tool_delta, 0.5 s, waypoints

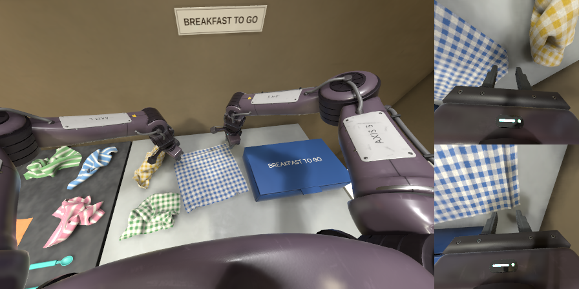R 63 599 474, -5 98 17, -27 -18 94, 40. L -206 600 396, -3 97 22, -80 -15 58, 40. Base. Head -8 52. Camera 667, 0 79 61, 100 0 0

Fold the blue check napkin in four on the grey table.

R499478490510499500500 L515483488500514426500 B500500500
